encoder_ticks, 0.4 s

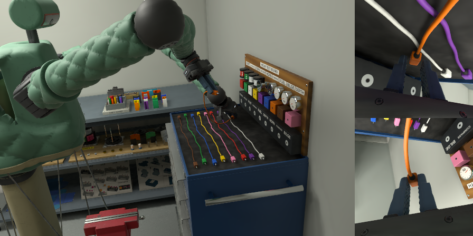R joints 122 44 -119 124 -105 105 -39, 692 -276 268, 32 -62 -72, 92 39 7, 14. L joints 102 11 -125 89 60 -76 123, 910 7 24, 57 39 -72, -56 83 0, 22. Torso joints 760. Camera 293 -1282 587, 22 90 -37, 96 -28 -10
3440,2546,699,3460,856,3248,1605,14,3208,2177,623,3064,2731,1180,3447,22,760

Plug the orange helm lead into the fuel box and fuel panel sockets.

3441,2546,699,3460,856,3248,1605,0,3203,2178,622,3058,2727,1184,3445,22,760
